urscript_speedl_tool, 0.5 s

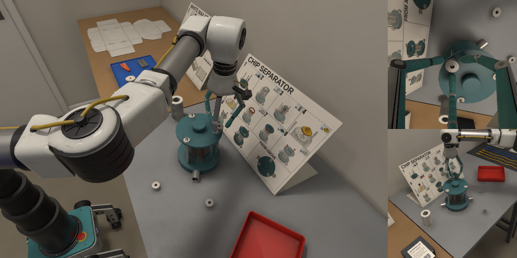R 73 531 527, 0 100 0, -98 0 -17, 38, tips 0 -25 199, 22 12 199, -22 13 199. Base. Camera 705, -1 72 70, 100 1 0

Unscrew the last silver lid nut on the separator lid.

speedl(in_tool([0.001, -0.002, 0.000, 0.00, 0.00, 2.21]), a=5)
rq_move(197)
set_thumb([0.000, -0.002, 0.002])
set_index([0.000, 0.000, 0.000])
set_middle([0.000, 0.000, 0.000])
set_base([0.000, 0.000, 0.000])
